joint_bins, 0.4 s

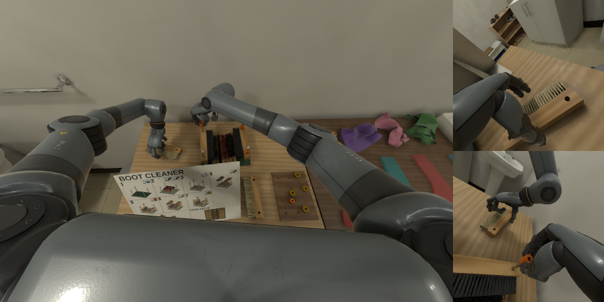R joints 60 9 -63 61 72 -48 -23, 599 162 159, 1 3 -100, 25 97 3, 10, tips 17 33 123, 25 60 125, 6 58 124, -14 43 56. L joints 53 45 -81 36 -89 88 -12, 514 380 49, 10 -3 -99, 97 -21 10, 86, tips 17 5 124, 28 -98 125, 6 -98 125, -13 -40 67. Torso joints 783. Base. Head 4 60. Camera 116 5 741, 50 3 -87, 7 -100 0

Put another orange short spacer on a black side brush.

123 110 127 93 136 141 103 0 128 129 128 128 128 128 128 128 128 128 128 128 128 128 128 129 128 128 129 231 128 128 128 128 128 128 128 128 128 128 128 128 128 128 128 128 128 128
